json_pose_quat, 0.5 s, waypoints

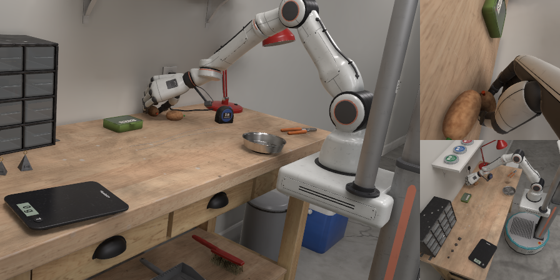R 843 24 24, 67 -26 -70, 36 93 0, 18, tips 21 39 177, 22 95 179, 9 61 105, -14 57 94, -30 56 85. Camera -405 1377 473, 55 -78 -28, -79 -60 12
{"arm": {"position": [0.843, 0.024, 0.024], "rotation": [0.383, 0.169, 0.905, -0.071], "gripper": 0.018, "thumb": [0.021, 0.039, 0.177], "index": [0.022, 0.095, 0.179], "middle": [0.009, 0.061, 0.105], "ring": [-0.014, 0.057, 0.094], "little": [-0.030, 0.056, 0.085]}}

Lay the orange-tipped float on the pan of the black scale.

{"arm": {"position": [0.839, 0.028, 0.051], "rotation": [0.381, 0.173, 0.905, -0.073], "gripper": 0.002, "thumb": [0.022, 0.048, 0.175], "index": [0.023, 0.084, 0.176], "middle": [0.009, 0.061, 0.099], "ring": [-0.014, 0.057, 0.088], "little": [-0.029, 0.057, 0.079]}}
